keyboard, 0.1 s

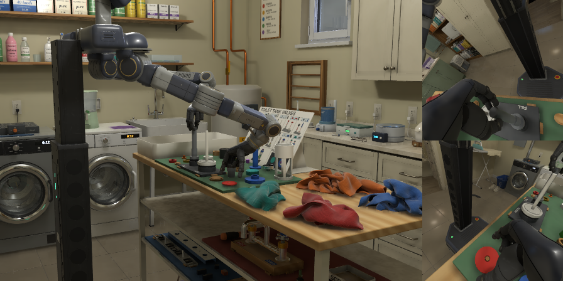R 71 389 1762, -29 91 -31, -74 0 68, 54, tips 15 -2 125, 16 91 128, 6 44 74, -9 40 66, -21 39 59. L -77 253 2090, -1 100 1, 42 0 91, 23, tips 16 -27 124, 24 -65 125, 6 -64 125, -10 -43 56, -22 -42 51. Base. Camera 451, 0 15 99, 100 0 0

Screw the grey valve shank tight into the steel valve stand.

L> r1 q11 z2 index 0 -1 0 middle 0 -1 0 ring 0 -1 3
